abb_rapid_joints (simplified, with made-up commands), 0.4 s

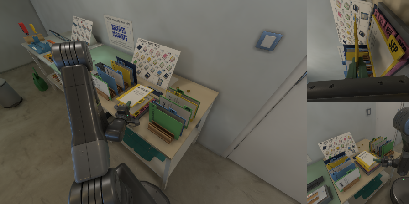R joints 27 61 120 26 -88 -95, 401 -352 877, 59 -80 -7, -12 -1 -99, 3. Torso joints 419. Base. Head -44 45. Camera -110 -58 1462, 50 -49 -71, -70 -72 0
MoveAbsJ [27.1,61.2,120.4,26.4,-87.8,-95.3], v10, fine, tool0;
g_MoveTo 3.4;
Set_torso [418.6];
Set_base [0.0,0.0,0.0];
Set_head [-44.3,45.1];

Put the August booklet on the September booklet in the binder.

MoveAbsJ [27.0,62.1,120.1,26.5,-88.4,-95.1], v20, fine, tool0;
g_MoveTo 0.4;
